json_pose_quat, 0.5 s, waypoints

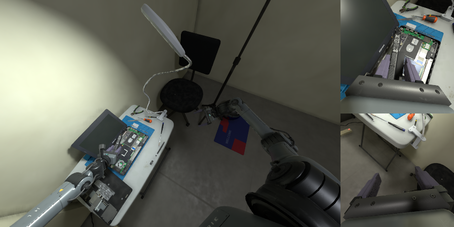R 431 -457 83, 43 56 -71, 90 -25 35, 94. L 581 143 89, 55 -42 -72, -68 -72 -10, 40. Base. Camera 215 -39 856, 42 -30 -85, -58 -81 0
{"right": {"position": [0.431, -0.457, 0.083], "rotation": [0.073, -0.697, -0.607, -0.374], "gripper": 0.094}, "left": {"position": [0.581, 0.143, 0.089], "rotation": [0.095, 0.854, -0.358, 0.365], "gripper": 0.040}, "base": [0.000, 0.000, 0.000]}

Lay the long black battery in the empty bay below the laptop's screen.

{"left": {"position": [0.630, 0.128, 0.067], "rotation": [0.135, 0.793, -0.484, 0.345], "gripper": 0.030}}
